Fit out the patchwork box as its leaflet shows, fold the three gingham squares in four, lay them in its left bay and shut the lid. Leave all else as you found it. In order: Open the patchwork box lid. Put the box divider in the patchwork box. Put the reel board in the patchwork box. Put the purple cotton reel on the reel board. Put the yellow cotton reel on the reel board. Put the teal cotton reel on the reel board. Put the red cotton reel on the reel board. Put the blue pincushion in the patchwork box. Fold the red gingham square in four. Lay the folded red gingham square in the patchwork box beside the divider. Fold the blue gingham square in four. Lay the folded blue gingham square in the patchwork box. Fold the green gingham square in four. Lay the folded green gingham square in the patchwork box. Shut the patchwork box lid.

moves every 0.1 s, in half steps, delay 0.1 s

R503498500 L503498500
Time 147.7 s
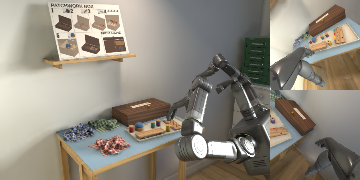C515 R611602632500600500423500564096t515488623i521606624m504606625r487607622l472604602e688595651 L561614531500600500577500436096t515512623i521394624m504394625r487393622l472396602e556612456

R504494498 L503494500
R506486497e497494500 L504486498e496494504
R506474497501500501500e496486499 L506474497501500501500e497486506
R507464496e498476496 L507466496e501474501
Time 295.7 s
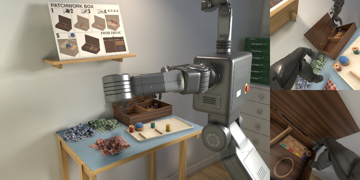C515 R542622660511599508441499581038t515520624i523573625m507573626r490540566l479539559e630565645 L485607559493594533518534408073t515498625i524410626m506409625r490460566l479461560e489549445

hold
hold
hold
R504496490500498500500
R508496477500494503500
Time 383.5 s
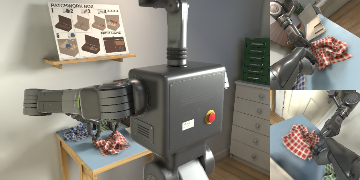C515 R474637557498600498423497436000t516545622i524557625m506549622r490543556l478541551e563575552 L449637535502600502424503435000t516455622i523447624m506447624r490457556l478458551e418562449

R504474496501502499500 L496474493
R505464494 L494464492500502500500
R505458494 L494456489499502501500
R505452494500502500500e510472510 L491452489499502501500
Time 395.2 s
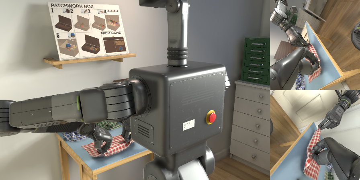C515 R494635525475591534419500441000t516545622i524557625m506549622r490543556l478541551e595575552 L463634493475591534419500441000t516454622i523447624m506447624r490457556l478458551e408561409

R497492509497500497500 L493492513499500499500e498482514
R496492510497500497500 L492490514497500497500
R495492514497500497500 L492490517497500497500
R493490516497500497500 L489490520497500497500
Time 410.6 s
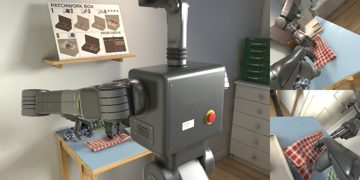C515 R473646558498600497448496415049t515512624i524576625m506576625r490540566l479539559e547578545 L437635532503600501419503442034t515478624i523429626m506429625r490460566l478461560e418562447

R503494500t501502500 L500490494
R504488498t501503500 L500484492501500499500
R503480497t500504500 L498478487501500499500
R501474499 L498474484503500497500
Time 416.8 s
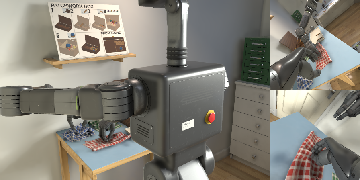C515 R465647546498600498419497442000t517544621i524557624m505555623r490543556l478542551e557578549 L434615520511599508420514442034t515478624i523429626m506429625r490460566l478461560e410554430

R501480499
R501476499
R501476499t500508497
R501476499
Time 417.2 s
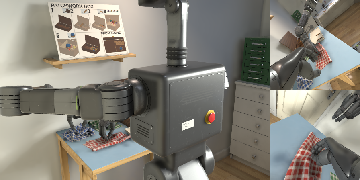C515 R465643546498600498419497442000t517544621i524557624m505554623r490543556l478542551e557576550 L434615520511599508420514442034t515478624i523429626m506429625r490460566l478461560e410554430

R501478499
R501476499
R503476500
R503478500
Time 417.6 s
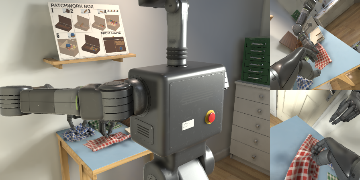C515 R465640546498600498419497441000t517544621i524557624m505554623r490543556l478542551e558574551 L434615520511599508420514442034t515478624i523429626m506429625r490460566l478461560e410554430

R503480500
R503482500
R503486500
hold
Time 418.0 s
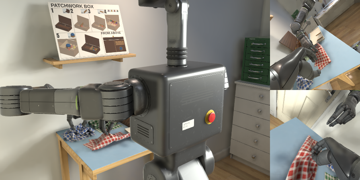C515 R465635546498600498419497442000t517544621i524557624m505554623r490543556l478542551e559572551 L434615520511599508420514442034t515478624i523429626m506429625r490460566l478461560e410554430

hold
R501498499
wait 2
R504498496
R507500493
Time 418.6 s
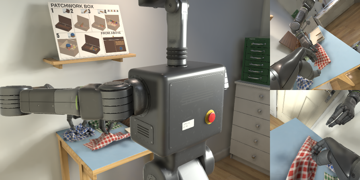C515 R465634546498600498419497442000t517544621i524557624m505554623r490543556l478542551e559572551 L434615520511599508420514442034t515478624i523429626m506429625r490460566l478461560e410554430

R511502488
R515502484
R516504482
R516506482
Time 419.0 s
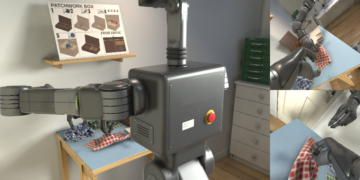C515 R467635543498600498419497441000t517544621i524557624m505554623r490543556l478542551e561572552 L434615520511599508420514442034t515478624i523429626m506429625r490460566l478461560e410554430

R515506484e510498504
R514508485e509496503
R511510485
R512512484
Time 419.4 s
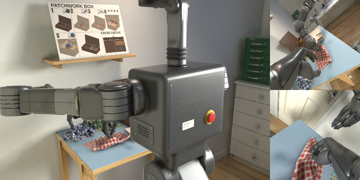C515 R470637540498600498419497442000t517544621i524557624m505554623r490543556l478542551e564572553 L434614520511599508420514442034t515478624i523429626m506429625r490460566l478461560e410554430

R512516484
R511514488 Lt500497500i500504500m500503500
R508510491 L503498500t500498500i500502500m500501500
R505506494 L503502503501502501500t500492499i500505499m500503499r500500498l501500499
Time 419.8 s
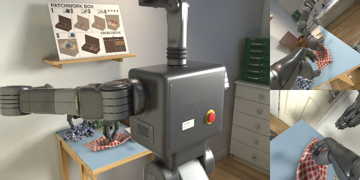C515 R472640537498600498419497441000t517544621i524557624m505554623r490543556l478542551e565573553 L434615520511599508420514442031t515476624i523430626m506430625r490460566l478461560e410554430

Rt499502499i499498499m500501499r500499502l500499501 L506506505500506503500t500497500i500503500m500503500r500500499l501500500
Rt498491502i500504501m501507501r500499504l501499503 L507510510499510501500t500495499i500504499m500503499l500500499
R501492501500498500500t498484503i500509501m501512502r500497507l501498507 L507512512499514501500t500501500i500501500m500501500r500500501l500500501
R503486503500496500500t499483503m501511502r500498508l501498506 L507514512499516504500t500498500i500502500m500501500l500499500
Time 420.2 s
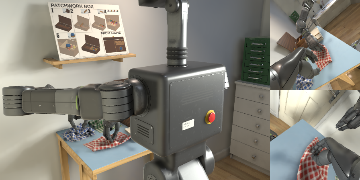C515 R472641537498600498419497441002t516541622i523559624m506558624r490542559l478541553e566574552 L434617522511599507417513446023t515471624i523435625m506433625r490460565l479461559e411555432

R503472506501492501500t500490501 L507516512499516504500t500492498i500504499m500503499r500500498l500499498
R506462508501490501500t500496500r500500502l500499502 L509516514499516504500t500499500i500501500m500500501r499500500l500500499
R506460511500488500500r500500501 L509516514499516504500t500503501i500498500r500500501l500501501
R508466515499486499500l500500501 L509516514499516504500r500500501l500500501
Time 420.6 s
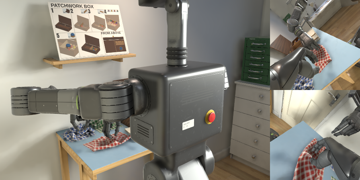C515 R473635539498600499423497437024t515528624i524566625m507566625r490540565l479539559e566572553 L436620525509600505410510457017t515468623i523437625m506434625r490460565l479461558e413557439

R508478518500484500500 L507516512500516503500l500500501
R508488521500482500500 L507516512500516503500
R508496524500480500500 L509516514499516504500
R507498528500478500500 L509516514499516504500
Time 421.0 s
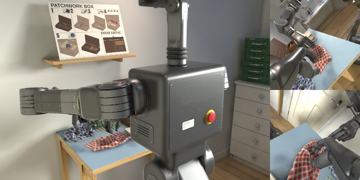C515 R474632542498600498430497429024t515527624i524566625m507566625r490540566l479539559e565570553 L437624527507600503406508466024t515472625i523434625m506433626r490460566l478461560e417560446

R508498532500476500500 L509518514499516504500
R510498536500476500500 L507516512499516504500
R510498539500478500500 L507516512499516504500e527504539
R510498542500478500500 L507516512500516503500
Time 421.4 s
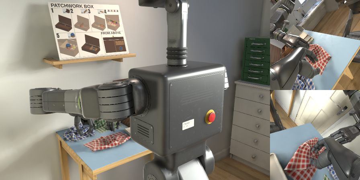C515 R476632550498600497444497417024t515527624i524566625m507566625r490540566l479539559e560571552 L438628531505600501402505479024t515472625i523434625m506433626r490460566l478461560e422562454

R510498542501478499500 L509512511500514503500
R510496539501482499500 L509510508499510501500
R507496528501486501500 L506506505499508501500
R506498517501492501500 L503504503
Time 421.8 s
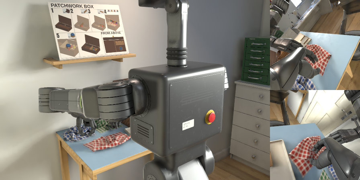C515 R477632559499600497457497410024t515527624i524566625m507566625r490540566l479539559e552571550 L440631533503600500401503488024t515472625i523434625m506433626r490460566l478461560e427564461

R503498506 L503500500500502503500
R501498501
hold
hold
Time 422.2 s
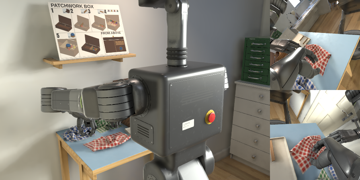C515 R477632561498600498459497409024t515527624i524566625m507567625r490540566l479539559e550570549 L440632533502600500401502490024t515472625i523434625m506433626r490460566l478461560e428564462

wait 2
L500498497
R501498496 L500498494 B501499500
R500498492 L500498492 B502497500
R498498490e497494500 L498498490 B503496500
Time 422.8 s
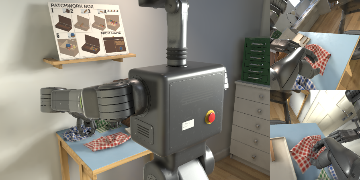C515 R477632561499600498459497409024t515527624i524566625m507566625r490540566l479539559e550570549 L439632533502600500401502489024t515472625i523434625m506433626r490460566l478461560e428564462

R500498489 L497498489 B503495500
R497496486 L498498484 B504494500
R497498480 L497496480 B505493500
R495498479 L495496479 B506492500
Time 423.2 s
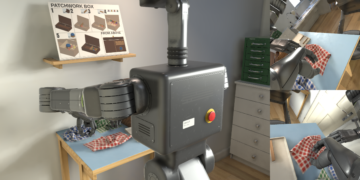C515 R477632561499600498459497409024t515527624i524566625m507566625r490540566l479539559e552570552 L440632533502600500401502489024t515472625i523434625m506433626r490460566l478461560e427564462

R494498478 L494498478 B506491500
R494498475 L494498475 B507489500
R493498472 L492498473 B508489500
R493498472 L492496473 B508488500
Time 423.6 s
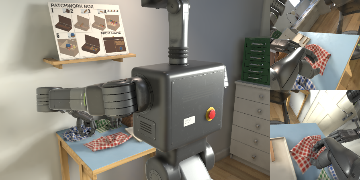C515 R477632561499600498459498409024t515527624i524566625m507567625r490540566l479539559e554570556 L439632533502600500401502489024t515472625i523434625m506433626r490460566l478461560e425563462

R491498472 L492498471 B509488500
R491498469 L492498468e484492474 B509487500
R490498466 L492498468e485492475 B509487500
R490498466 L489496468e485494472 B509486499
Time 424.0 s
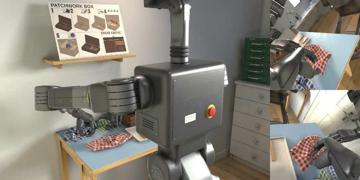C515 R477632561499600498459498409024t515527624i524566625m507566625r490540566l479539559e556571562 L439632533502600500401502489024t515472625i523434625m506433626r490460566l478461560e423562462

R492496468 L490498466e485498472 B510486499
R490498466 L490498466e486498474 B510486500
R490498466 L492498468e488498472 B510486500
R492498468 L491498469e489498473 B509486500
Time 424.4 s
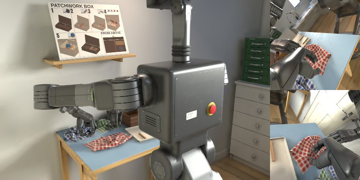C515 R477632561499600498459497409024t515527624i524566625m507567625r490540566l479539559e558571569 L439632533502600500401502489024t515472625i523434625m506433626r490460566l478461560e422561462

R493498469 L492498468e489498473 B509486500
R492496468 L490496466e489496473 B509487500
R492498471 L492496471 B509487500
R491498472 L491498472 B508488500
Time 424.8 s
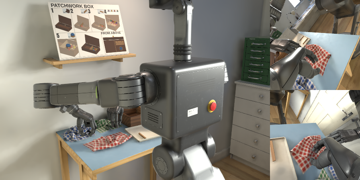C515 R478632561498600498459497409024t515527624i524566625m507567625r490540566l479539559e560571575 L440632533502600500401502490024t515472625i523434625m506433626r490460566l478461560e422560462

R492498473 L492498473 B508488500
R494498475 L494498475 B507490500
R495498476 L494498478 B507490500
R497498480 L495498479 B506491500
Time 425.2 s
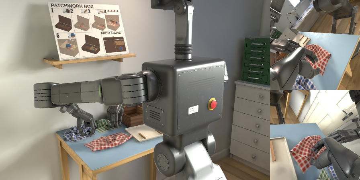C515 R478632561499600498459497409024t515527624i524566625m507567625r490540566l479539559e561572580 L440632533502600500401502489024t515472625i523434625m506433626r490460566l478461560e422560463

R497496483e490494499 L498498482 B506492500
R497498486 L498498484 B505494500
R495496487 L498498487 B504495500
R500500489 L498498490 B502496500
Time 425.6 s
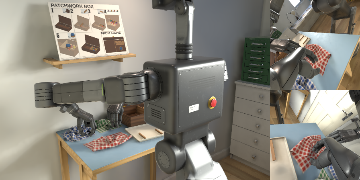C515 R478632561498600498459497409024t515527624i524566625m507567625r490540566l479539559e561571584 L440632534502600500401502489024t515472625i523434625m506433626r490460566l478461560e423560463

R501498493 B502497500
R503498494 L501496496
hold
hold
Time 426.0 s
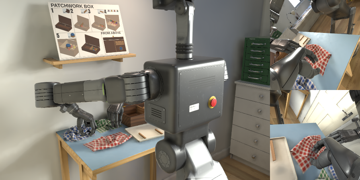C515 R478632561499600498459497409024t515527624i524566625m507567625r490540566l479539559e561571585 L440632534502600500401502490024t515472625i523434625m506433626r490460566l478461560e423560463

hold
hold
hold
R503498503
R504500504500498500500 L501500501500502500500
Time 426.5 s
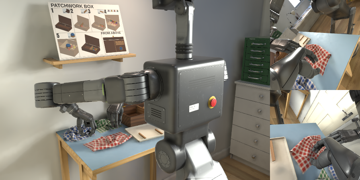C515 R478632561499600498459497409024t515527624i524566625m507567625r490540566l479539559e561572585 L440632534502600500401502490024t515472625i523434625m506433626r490460566l478461560e423560463

R504502507500494500500 L502504504500504500500
R505504513500492500500 L503508506500506500500
R506508517500490500500 L504508507500508500500
R506510517500488500500 L503510508500510500500
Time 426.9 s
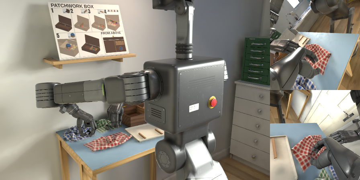C515 R478633563499600498462497408024t515527624i524566625m507567625r490540566l479539559e560572584 L439633534502600500400502492024t515472625i523434625m506433626r490460566l478461560e423560465

R506510517500486500500 L503512508500510500500
R506510514500486500500 L503512506500510500500
R505510513500488500500 L502512504500510500500
R505512510500488500500 L502512504500512500500
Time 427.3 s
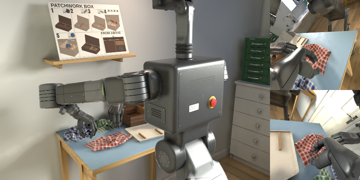C515 R479635566499600497471497404024t515527624i524566625m507567625r490540566l479539559e557573582 L440636536503600500400503499024t515472625i523434625m506433626r490460566l478461560e425562469

R505512510500486500500 L503512503500512500500
R504514507500486500500 L503512503500510500500
R504514504500488500500 L503514500500506500500
R503514500500492500500 L503514500
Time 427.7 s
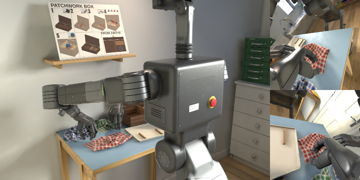C515 R479638568500600497480497402024t515527624i524566625m507566625r490540566l479539559e554574580 L440639537503600500400503507024t515472625i523434625m506433626r490460566l478461560e426564473

R503514500500496500500 L503514500
R503516500 L503512500
R503516500 L503512500
R503516500 L503512500
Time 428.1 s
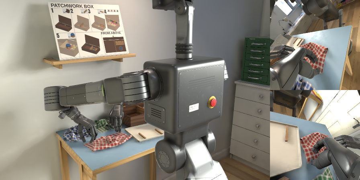C515 R479641569500600497484497401024t515527624i524566625m507567625r490540566l479539559e552576578 L440642537503600500400503508024t515472625i523434625m506433626r490460566l478461560e427567474

R503514500 L503512500
R503512500 L501508499
R501506501 L501504499
R501502499 L503502500
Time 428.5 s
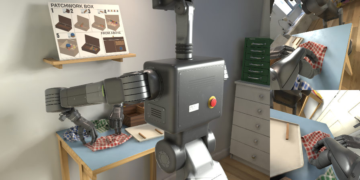C515 R479646569500600497484497401024t515527624i524566625m507567625r490540566l479539559e551578577 L440646537503600500400503508024t515472625i523434625m506433626r490460566l478461560e428568475

R501500499
Lt499501500
hold
hold
